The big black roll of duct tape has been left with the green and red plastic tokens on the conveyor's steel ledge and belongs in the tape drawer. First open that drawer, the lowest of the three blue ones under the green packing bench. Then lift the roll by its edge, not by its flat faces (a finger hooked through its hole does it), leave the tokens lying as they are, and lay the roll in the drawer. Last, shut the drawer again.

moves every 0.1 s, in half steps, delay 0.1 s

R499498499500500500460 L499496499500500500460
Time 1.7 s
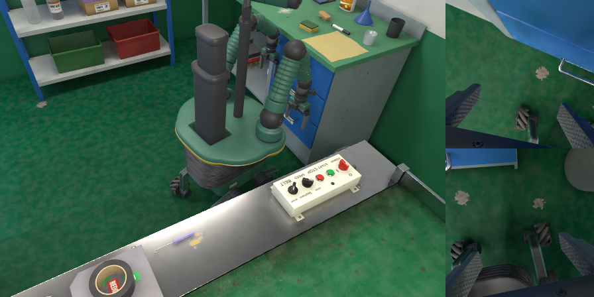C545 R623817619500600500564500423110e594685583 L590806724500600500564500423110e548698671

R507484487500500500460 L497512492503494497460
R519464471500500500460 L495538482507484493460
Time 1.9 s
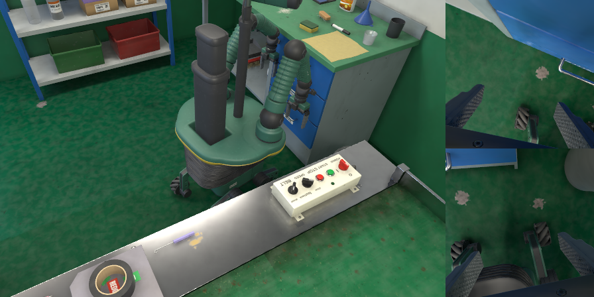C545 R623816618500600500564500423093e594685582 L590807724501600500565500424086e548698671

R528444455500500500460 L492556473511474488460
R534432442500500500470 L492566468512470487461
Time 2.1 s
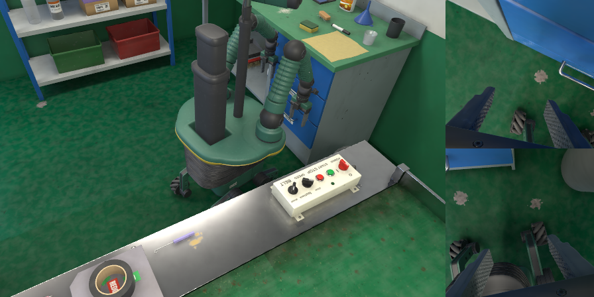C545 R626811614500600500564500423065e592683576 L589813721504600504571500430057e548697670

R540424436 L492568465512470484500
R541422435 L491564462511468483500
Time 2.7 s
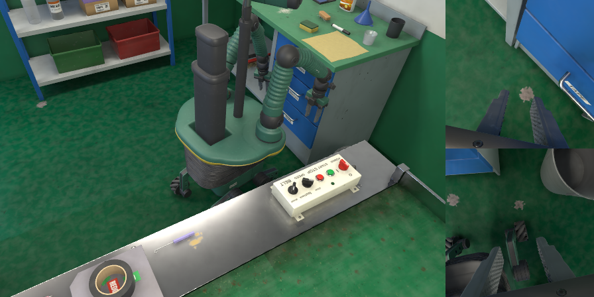C545 R639786593500600501564501423049e581679557 L587834709519596518590490458032e550698670

R543420433 L503544465505472477500
R543422433 L507538466503472476500
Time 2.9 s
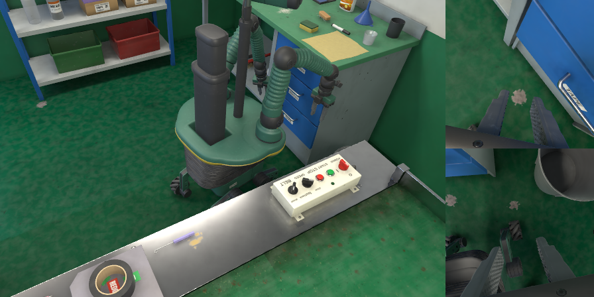C545 R644778586500600501564501423049e579679554 L588839705524594523593484467032e550701674

R543420433 L510532466502472474500
R543420433 L514530467500472473500
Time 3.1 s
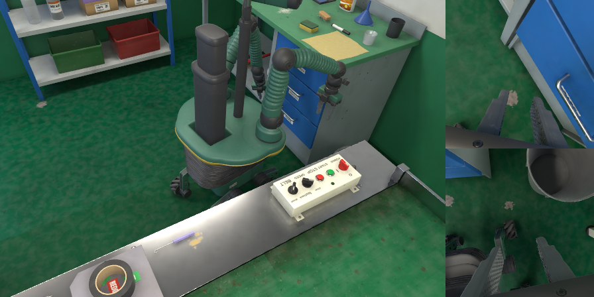C545 R648770579500600501564501423049e578679553 L588843702530592526594476477032e549705680

R543420433 L519524468498474473500
R543420433 L521520471496474472500
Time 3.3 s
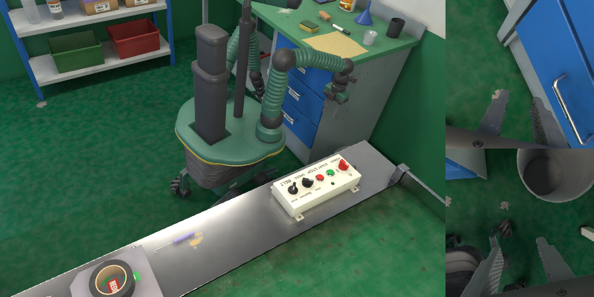C545 R652762572500600501564501423049e578679553 L590846698536589529593466487032e548710685

R543420433 L524516474496476472500
R543420433 L529512475496476472500
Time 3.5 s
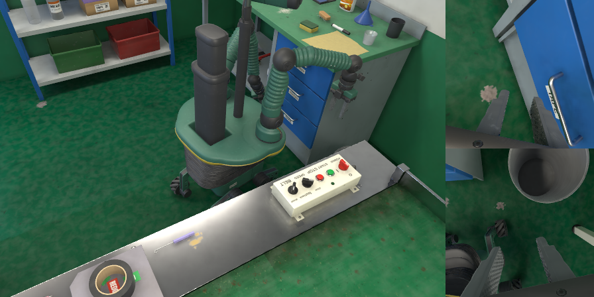C545 R657753565500600501564501423049e580679553 L593848695542585531590457496032e547716690

R541422435 L530506473493476472500
R540424436 L530502476492476471500
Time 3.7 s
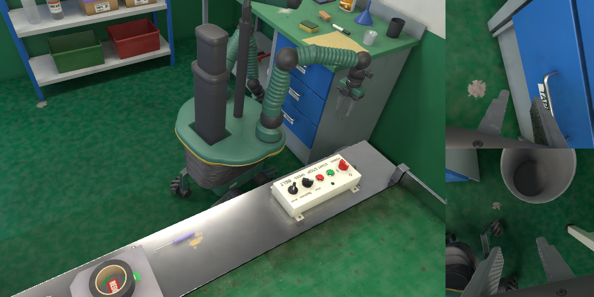C545 R660747560500600501564500423049e581679554 L595849693546583533587450503032e547718692

R535434445 L532498480492478471500
R528448458 L533494482489480471500
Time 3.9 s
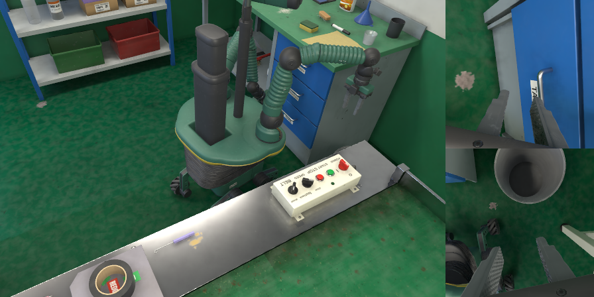C545 R665738552500600501564501423049e588679557 L599850691553577535579440514032e546727697

R521462468 L533488482489480471500
R516470477 L532486483488482472500
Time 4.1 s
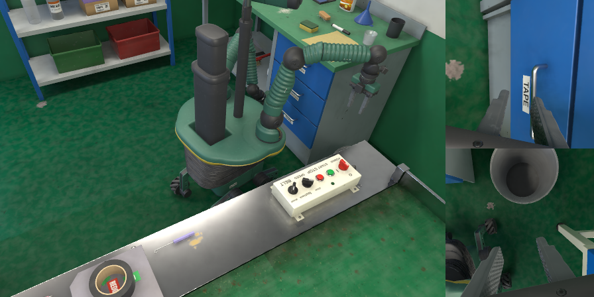C545 R667735549500600500564500423049e589680557 L602849689557574535573435521032e545729699

R509480484 L526488486489486476500
R504490493 L522488491492488482500
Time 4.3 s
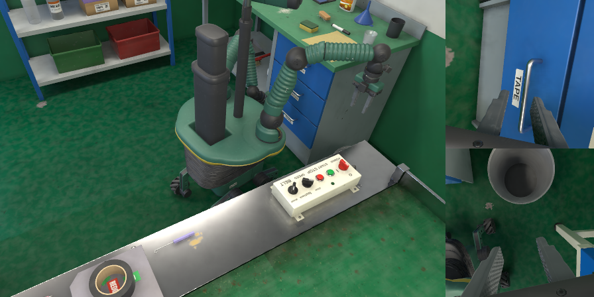C545 R668732547500600500564500423049e593680558 L606848687562570536563428530032e544736702

L514490494495492487500
hold
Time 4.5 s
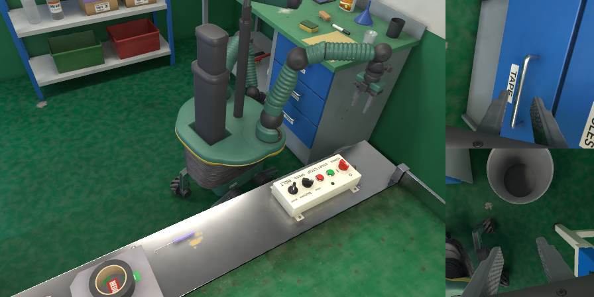C545 R669732547500600500564500423049e593680558 L608847686564567537559426533032e544738702

hold
hold
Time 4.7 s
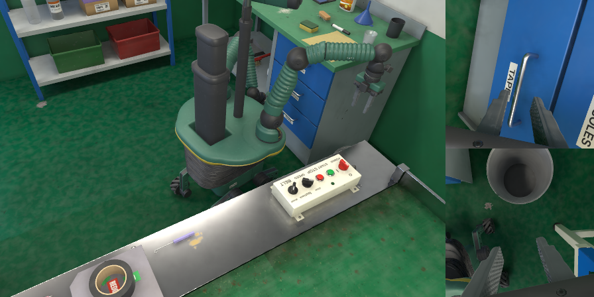C545 R669732547500600500564500423049e593680558 L608847686564567537558426534032e543738703

hold
hold
R496494499 L499496499
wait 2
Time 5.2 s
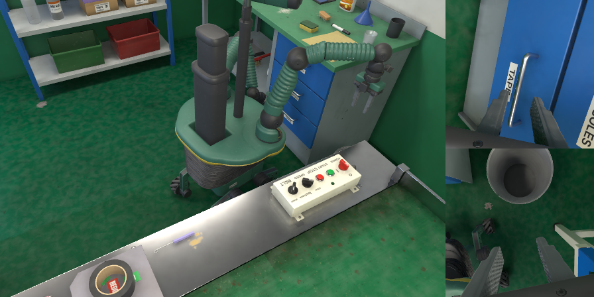C545 R669731547500600500564500423049e593680558 L608847686564567537558426534032e543738703

hold
L524518503
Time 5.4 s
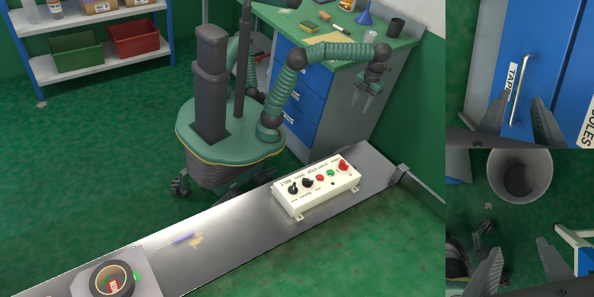C545 R668731547500600500564500423049e593680558 L608847686564567537558426533032e543738703

L548538507
R500498500 L558548508
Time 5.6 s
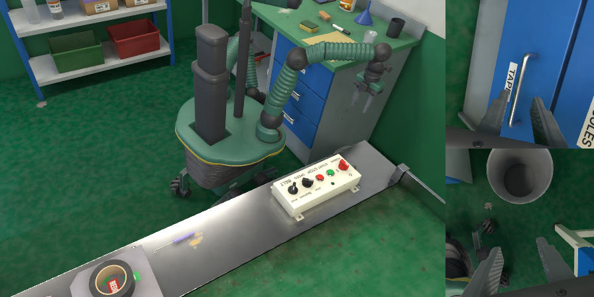C545 R668731547500600500564500423049e593680558 L610848687564567537558426533032e545739702

L557546509
L550542514
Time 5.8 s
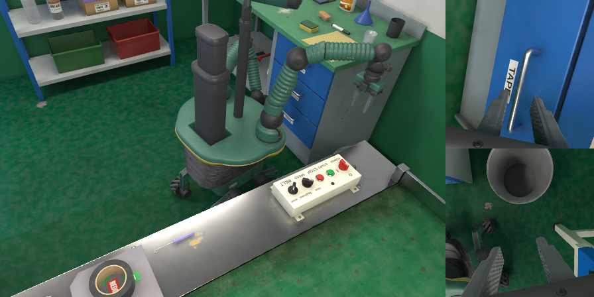C545 R669731547500600500564500423049e593680558 L616853688564567537558426533032e549744701

L542538517
L535532516
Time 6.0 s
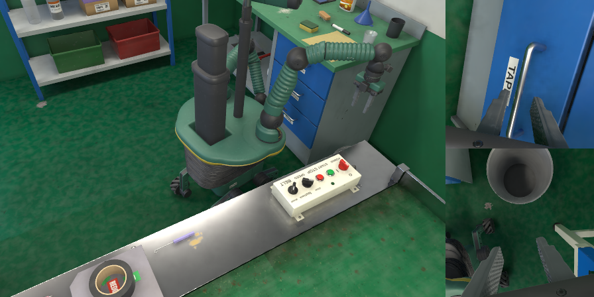C545 R669731547500600500564500423049e593680558 L623860689564567537558426533032e553751700

L526524513
L514512508
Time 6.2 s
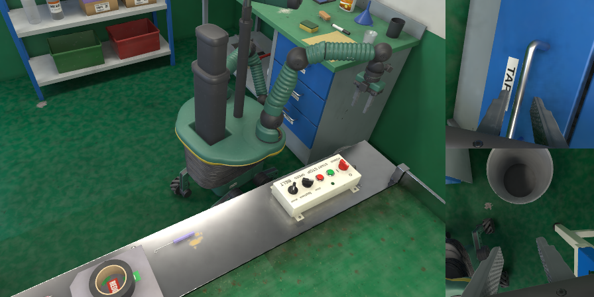C545 R669731547500600500564500423049e593680558 L627863691564567537558426533032e555753699

hold
hold
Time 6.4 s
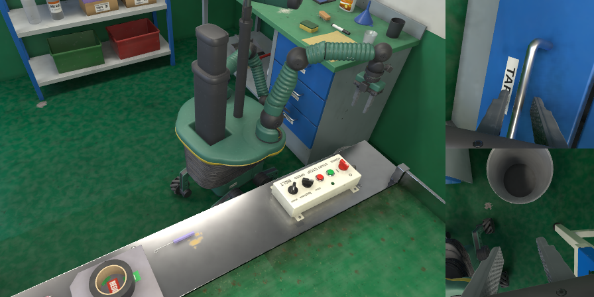C545 R669731547500600500564500423049e593680558 L628864692564567537558426533032e555754699

L497496500500500500467
hold
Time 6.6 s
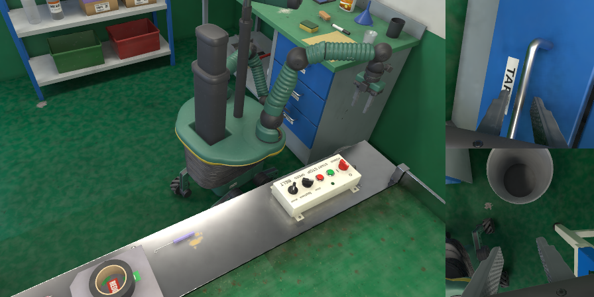C545 R669731547500600500564500423049e593680558 L628864692564567537558426533032e555754699

L500498500
hold
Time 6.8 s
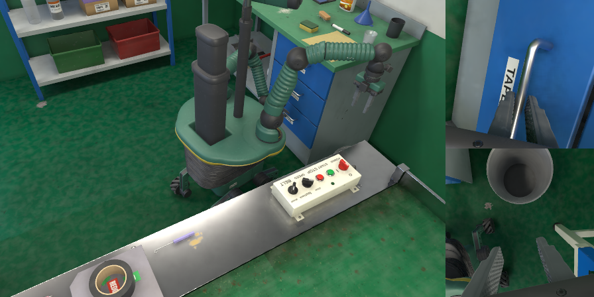C545 R669731547500600500564500423049e593680558 L628864692564567537558426534012e555754699

hold
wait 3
B498500500
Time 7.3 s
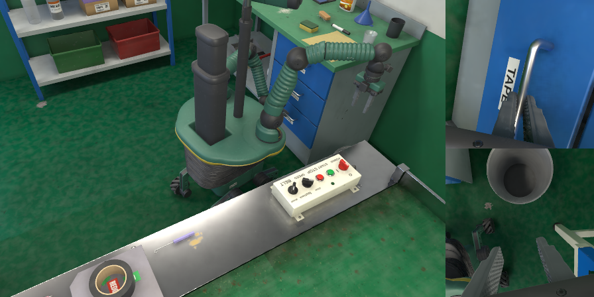C545 R669731547500600500564500423049e593680558 L628864692564567537558426534012e555754699

B490502500
B479504500
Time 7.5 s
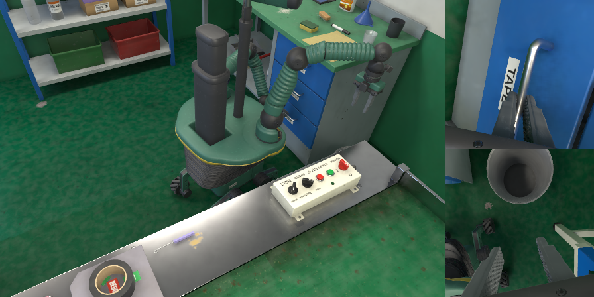C545 R668731546500600500564500423049e592680557 L628864692564567537558426534012e553754698

B469505500
B459507500
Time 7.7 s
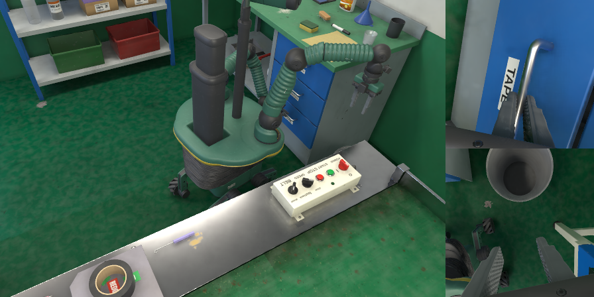C545 R666732545499600500564500423049e589680556 L627864691565566537557425533012e551754697

B451508500
B444509501
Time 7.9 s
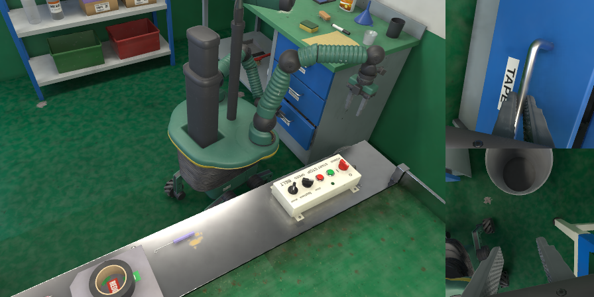C545 R655732539500600500564500423049e577680549 L616864685565566538557425533012e539754690

B439510501
B436511500
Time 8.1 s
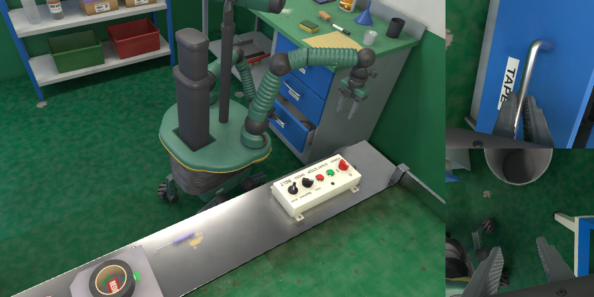C545 R644731532500600500564500423049e565680542 L605864679565566538557425533012e527754683

B435511500
B435510500
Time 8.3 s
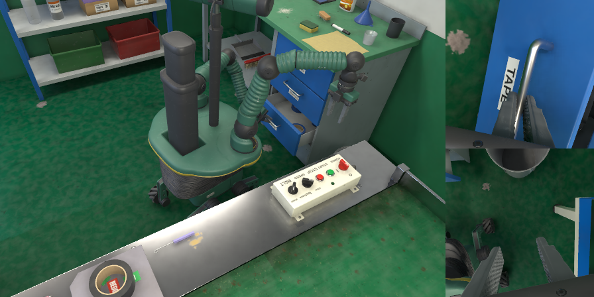C545 R631731525500600500564500423049e553680535 L593864671565566538557425533012e515754676

B438510500
B442510500
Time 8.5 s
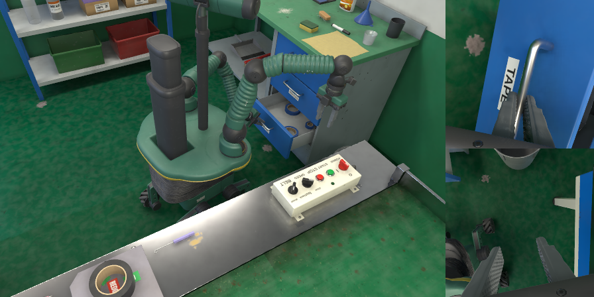C545 R619731518500600500564500423049e541680528 L580864664565566538557425533012e502755669

B447509500
B455507500
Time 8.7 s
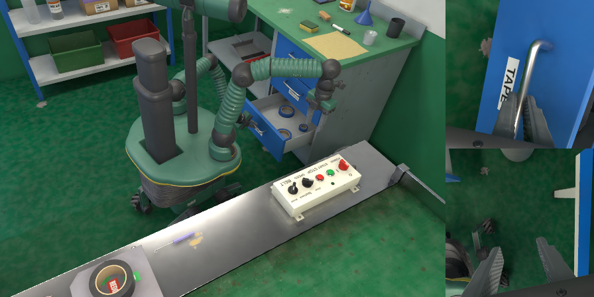C545 R608731512500600500564500423049e530680522 L569864658565566538557425533012e492755662

B464506500
B473504500
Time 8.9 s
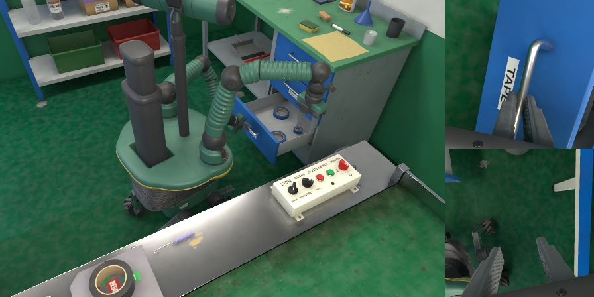C545 R601731508500600500564500423049e526680519 L562864654565566538557425533012e488755660

B483503500
hold
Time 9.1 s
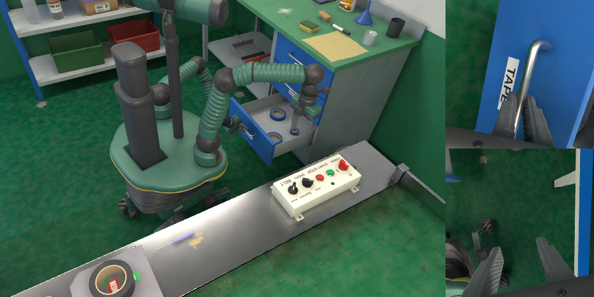C545 R596731505500600500564500423049e521680516 L557864651565566538557425533012e482755657

hold
hold
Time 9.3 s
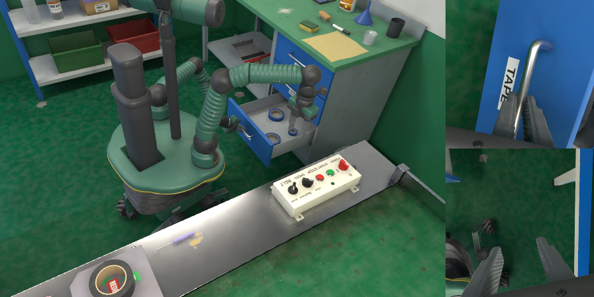C545 R594731504500600500564500423049e519680515 L555864650565566538557425534012e481754656

hold
hold
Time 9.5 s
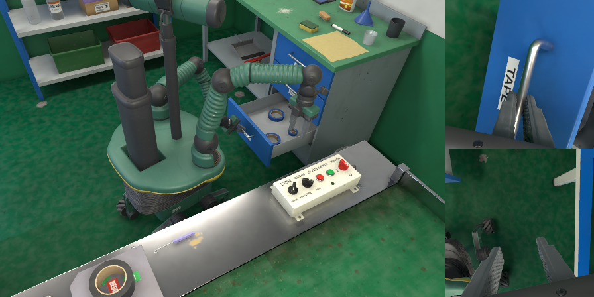C545 R595731504500600500564500423049e519680515 L555864650565566537557425534012e481754656

hold
L501496501500500500521
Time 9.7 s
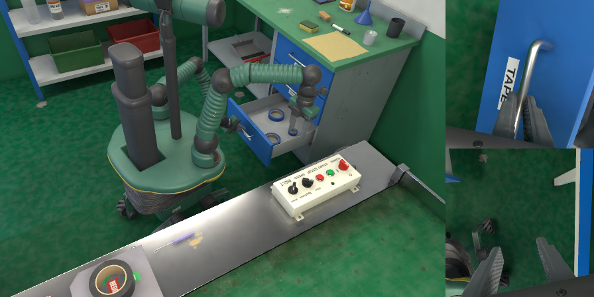C545 R595731504500600500564500423049e519680515 L555864650565566537557425534012e481754656

hold
L500494500
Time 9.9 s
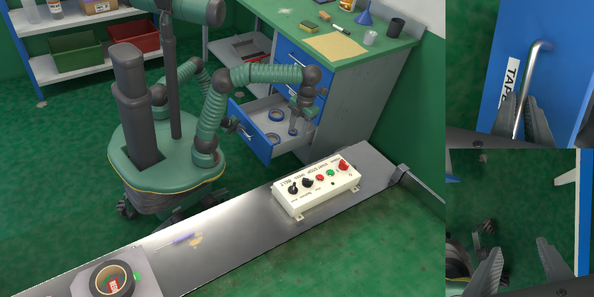C545 R594731504500600500564500423049e519680515 L555864650565566538557425534028e481754656

L493492496
L483482492
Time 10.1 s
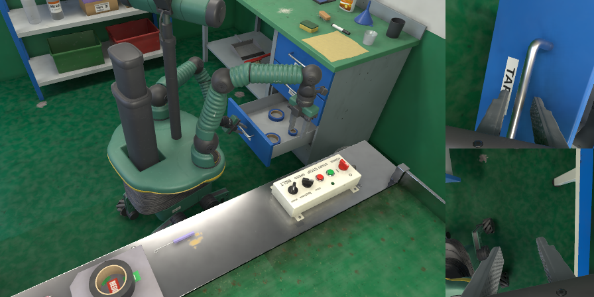C545 R594731504500600500564500423049e519680515 L555864650565566537557425534033e481754656

L473470486
L458456483
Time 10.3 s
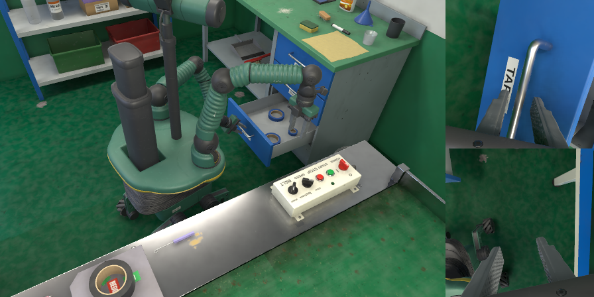C545 R594731504500600500564500423049e519680515 L553862648565566537557425534033e479752657

L451442488
L451432506
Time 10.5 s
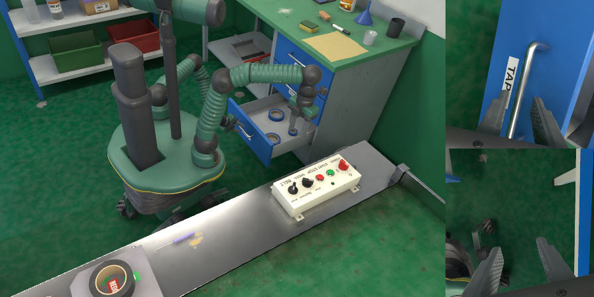C545 R595731504500600500564500423049e519680515 L548857647565566537557425534033e476746658

L452428526
L456432539
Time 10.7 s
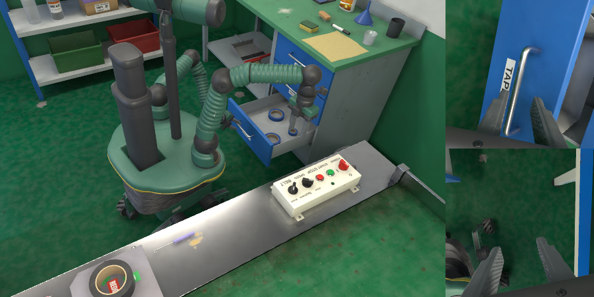C545 R594731504500600500564500423049e519680515 L544852647565566537557425534033e474743658

L463438543
L472448537
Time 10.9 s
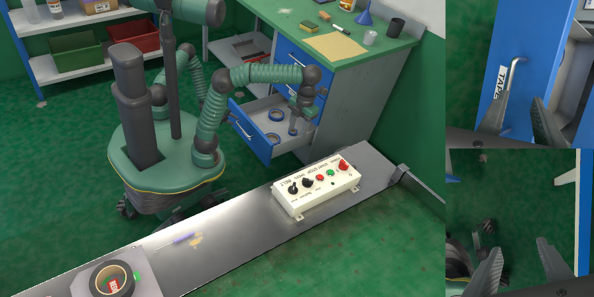C545 R594731504500600500564500423049e519680515 L539843652565566537557425534033e465731659

L477462528
L488478516
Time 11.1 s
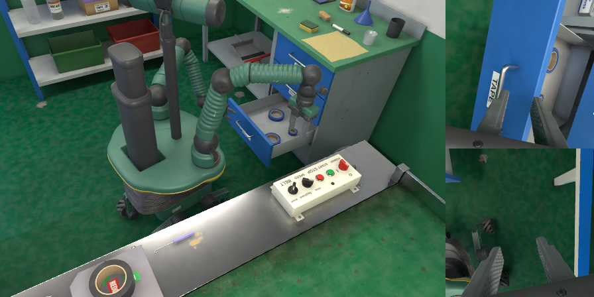C545 R594731504500600500564500423049e519680515 L536838656565566537557425534033e461726658

hold
hold
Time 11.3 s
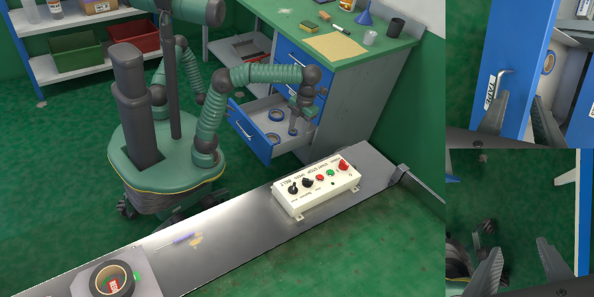C545 R594731504500600500564500423049e519680515 L535837657565566537557425534033e460724658

hold
R499492499 L499492499
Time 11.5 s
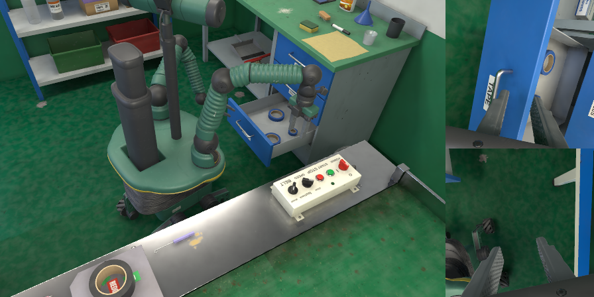C545 R594731504500600500564500423049e519680515 L535837657565566537557425534033e460725658

R499480499e501482501 L499480499e499484501
R499464499e500464500 L500462500e499468501
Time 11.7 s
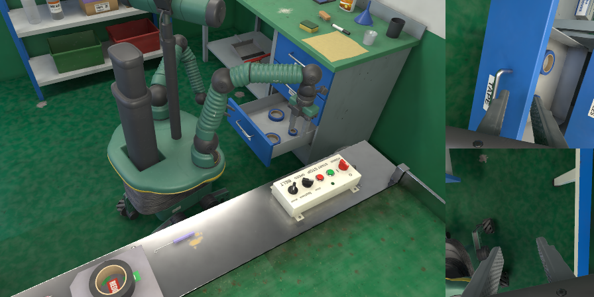C545 R595730504500600500564500423049e519679516 L535835657565566537557425534033e459723658

R497450500e500454500 L500450500e500454500
R497446500e503456500 L500448500e500450497
